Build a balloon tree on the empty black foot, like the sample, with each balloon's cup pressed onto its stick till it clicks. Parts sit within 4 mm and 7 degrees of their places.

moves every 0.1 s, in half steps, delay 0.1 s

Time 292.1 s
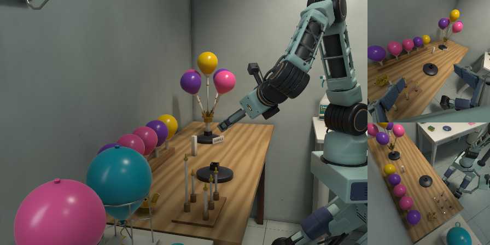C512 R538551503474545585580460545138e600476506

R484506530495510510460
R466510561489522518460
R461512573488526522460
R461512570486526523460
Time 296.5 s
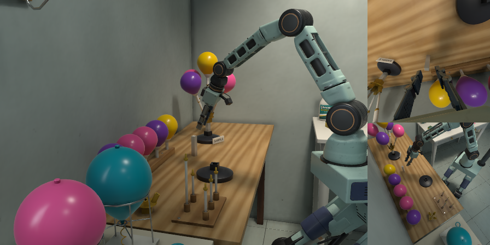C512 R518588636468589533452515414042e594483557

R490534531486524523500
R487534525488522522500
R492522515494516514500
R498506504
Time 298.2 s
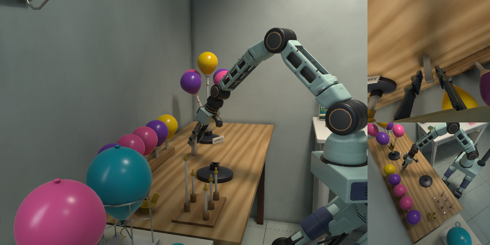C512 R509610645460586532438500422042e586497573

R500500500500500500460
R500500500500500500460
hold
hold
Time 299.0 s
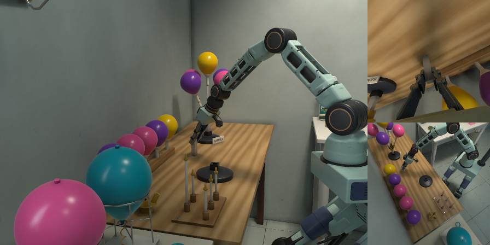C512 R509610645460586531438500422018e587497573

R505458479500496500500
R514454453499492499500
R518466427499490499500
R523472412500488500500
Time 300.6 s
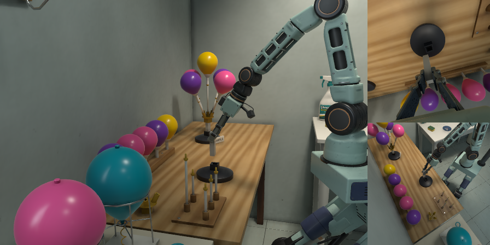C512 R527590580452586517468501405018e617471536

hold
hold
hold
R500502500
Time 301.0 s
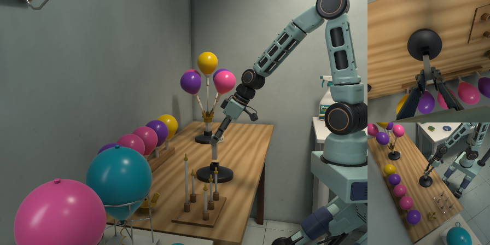C512 R528592579452586515469500405018e617471536

R499506499
R500510497
R500510497
R500510497
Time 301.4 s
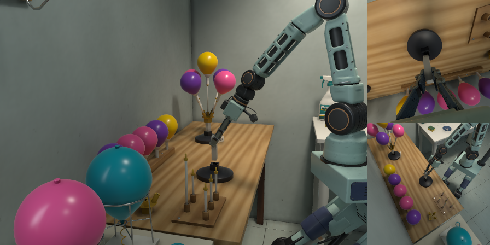C512 R528593578452586515469500405018e616471538

R499510496
R500510497
R500510500
R500510500
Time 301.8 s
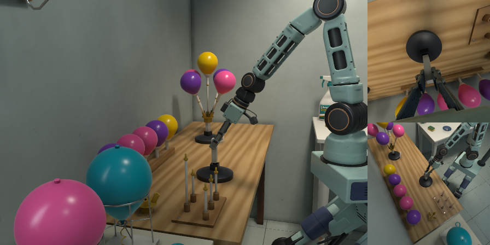C512 R528595577452586516469500405018e616471538

R500510500
R500510500
R500510500
R500510500
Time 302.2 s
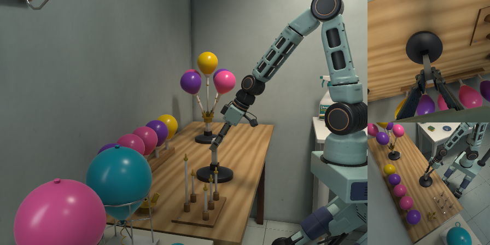C512 R528598578452586516469500405018e614472541

R500510500
R500510500
R500510500
R500510500
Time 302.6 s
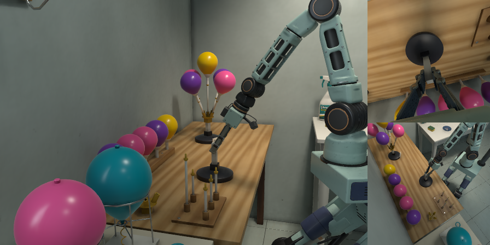C512 R527600578452586516469500405018e613472543

R500510500
R500510500
R500510500
R500506500
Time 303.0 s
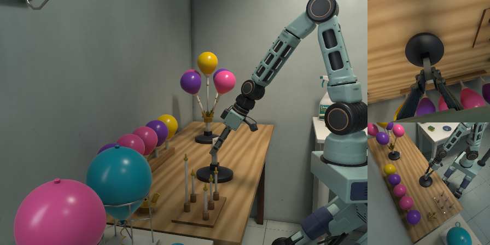C512 R527602578452586516469500405018e612473545

R500504500
hold
hold
R500500500
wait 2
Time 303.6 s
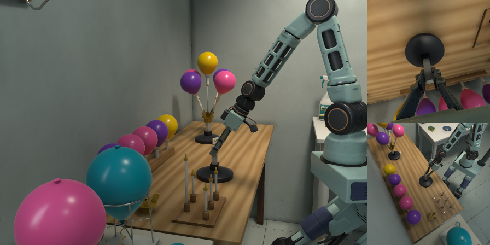C512 R528602578452586515469500405018e612473545

hold
R500500500500500500540
R500500500500500500540
R500500500500500500540
R500500500500500500540
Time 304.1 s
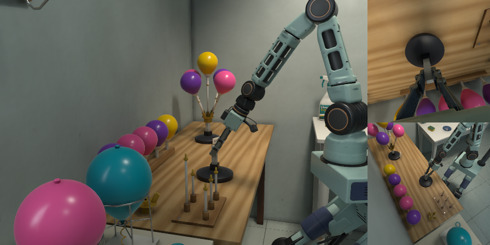C512 R528602578452586515469500405025e612473545

R500500500500500500540
R500500500500500500540
R500500500500500500531
hold
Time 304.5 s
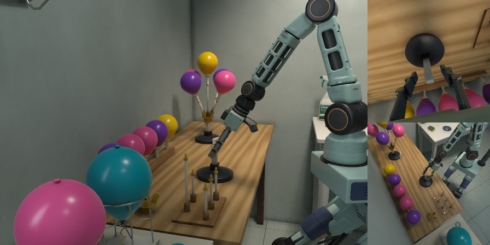C512 R528602578452586515469500405079e612473545

hold
hold
R503496500
R514478495
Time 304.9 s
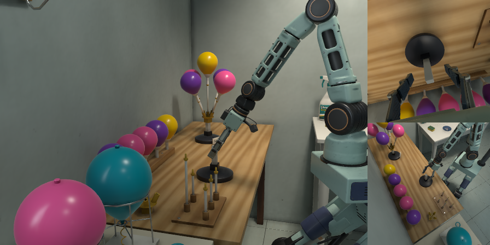C512 R528602578452586515469500405096e612473545

R520458490500498500500
R504450486500492500500
R475456485500484500500
R437476484500476500500
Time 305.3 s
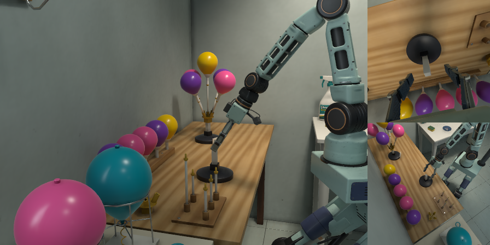C512 R528592575450586513475500403096e618471537

R410500484499470499500
R395512482499466499500
R396512478500464500500
R400512467500464503500
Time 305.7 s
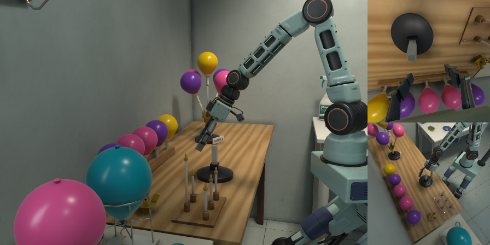C512 R510593572450587502496499400096e610474547

R407512457500466503500
R419508441501466501500
R430506426501466501500
R443502416500466503500
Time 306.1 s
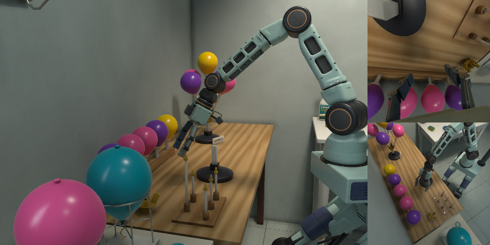C512 R489595559452587487525500403096e593483557

R454502407499464501500
R464500403499464501500
R472502404499464501500
R475504404500464500500
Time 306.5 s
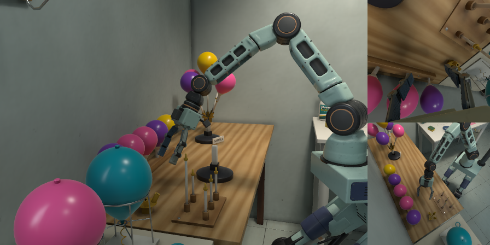C512 R480596538457586474551499414096e585488558

R474510405500466500500
R473520411499466501500
R474528421499466501500
R476536438500470500500
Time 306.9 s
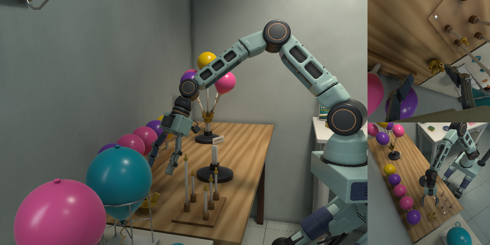C512 R475599521464586465569499428096e578493557

R481536455500478500500
R491522478499488501500
R497506494
hold
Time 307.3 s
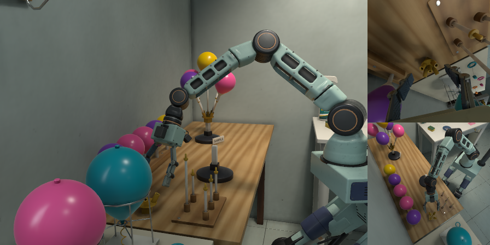C512 R472605513469586460579499438096e569502557

hold
R494526487500508500500
R487548474500514500500
R482560468500512500500
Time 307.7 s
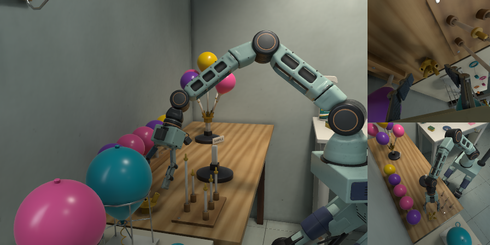C512 R471610511467586461575499434096e566503555

R480554475
R483548481
R485536484
R490520492
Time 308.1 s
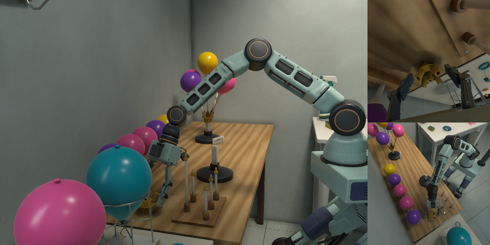C512 R467620506466586462574499432096e560510552

hold
hold
hold
R501500499500500500460
R500500500500500500460
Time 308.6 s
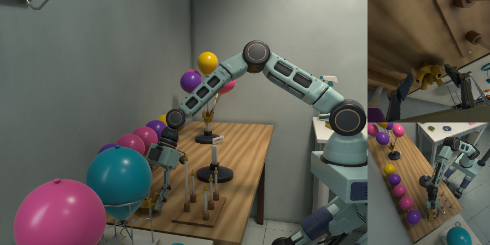C512 R466621506466586462574499432096e559510552

R500500500500500500460
R500500500500500500460
R500500500500500500460
R500498500500500500460
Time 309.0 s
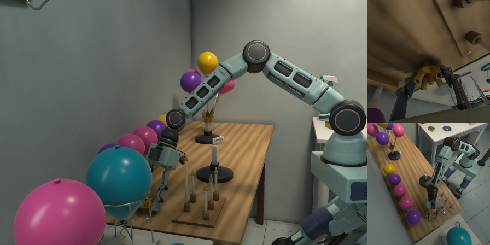C512 R467621506466586462574499432064e559510552

R500500500500500500490
R500500500500500500490
R500500500500500500490
hold
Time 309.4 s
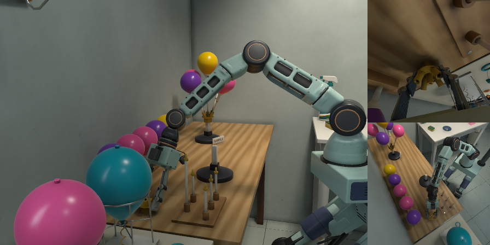C512 R466621506466586462574499432063e559510552

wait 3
R507476510500502500500
R514454522500504500500
R532446547500506500500
R545454570500508500500
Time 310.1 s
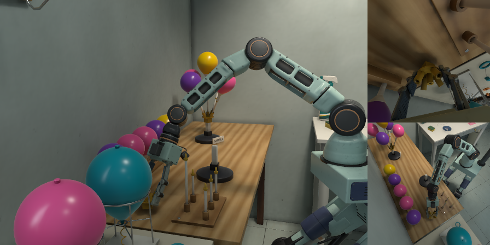C512 R469615509465586463572499431063e565504554

R554456583500510500500
R555462585501510499500
R558464588501510499500
R559464587499510499500
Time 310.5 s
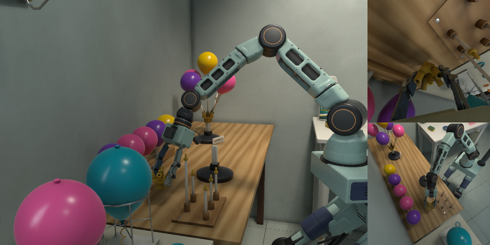C512 R479606524462586466567500426063e577496560

R562464584499510499500
R564462582500510500500
R564458580501510499500
R564458577500510497500
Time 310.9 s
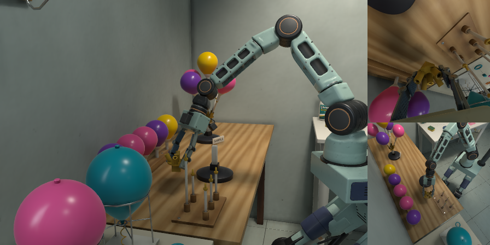C512 R494597545459586469560500420063e597486565

R567458574499510499500
R570456574500510500500
R569456570501510499500
R570458569501510499500
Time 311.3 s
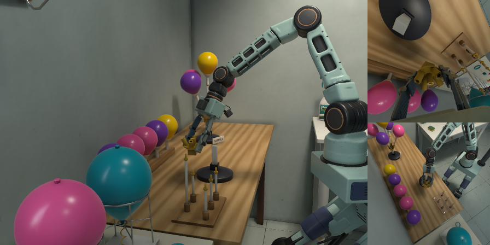C512 R509587561457586473554501416063e613479562

R573466569499510499500
R572478567499508499500
R553506552500508500500
R534528534500506500500
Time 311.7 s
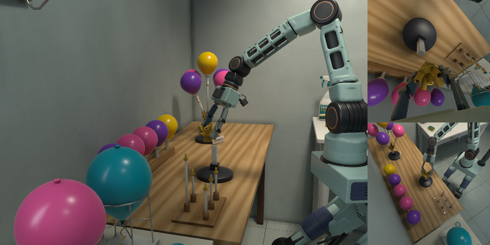C512 R523581574455586475548500412063e622476557

R516526515
R505510506
hold
hold
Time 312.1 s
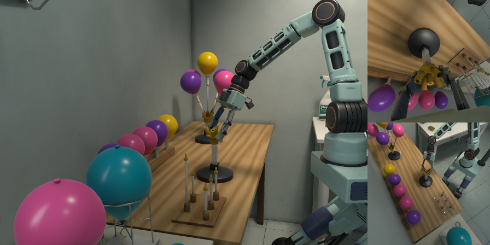C512 R528585578455586476546500411063e624476560

R500500500
R500504500501502499500
R497510500500502497500
R496512498500502497500
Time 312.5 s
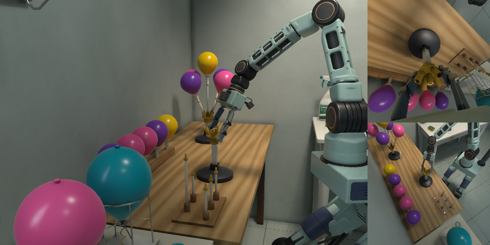C512 R528586578456587477545500411063e623476560

R497510500
R500510500
R501510501
R500510500
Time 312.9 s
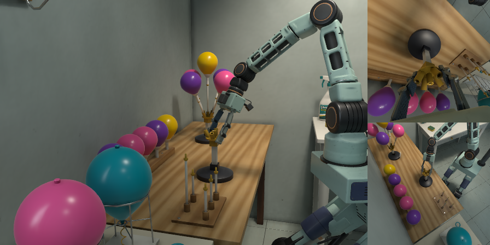C512 R527589578456587477545499411063e622477561

R500510500
R500510500
R501510499
R501510499
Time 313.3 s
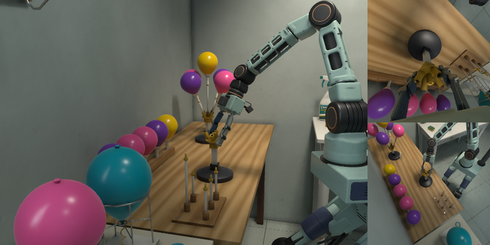C512 R527591578456587477545499411063e622478563

R500510500
R500510500
R500510500
R501508501
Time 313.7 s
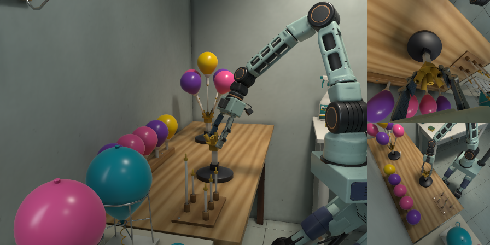C512 R527593578456587477545499411063e621479564

R501510501
R500508500
hold
hold
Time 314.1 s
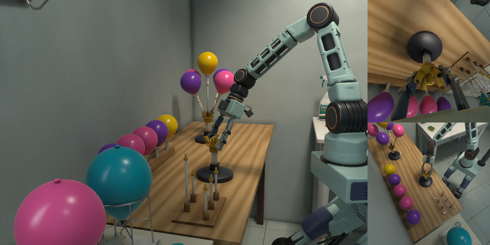C512 R527594578456587477545499411063e621479565

R500502500500500500522
hold
hold
hold
